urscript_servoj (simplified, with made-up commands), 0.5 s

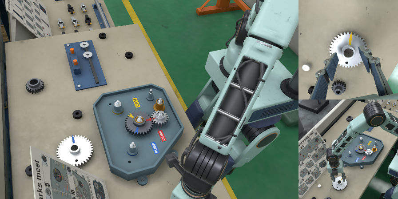R joints -50 38 -8 104 7 39 -82, 382 344 65, 0 0 -100, -86 -51 0, 56. Torso joints 406. Base. Camera 605 551 828, -27 -60 -75, -94 34 7
servoj([-0.8789, 0.6579, -0.1329, 1.8076, 0.1223, 0.6869, -1.4245])
rq_move(151)
set_torso([0.406])
set_base([0.000, 0.000, 0.0000])

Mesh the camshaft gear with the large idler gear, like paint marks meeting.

servoj([-0.8788, 0.6950, -0.1226, 1.8047, 0.1257, 0.6507, -1.4187])
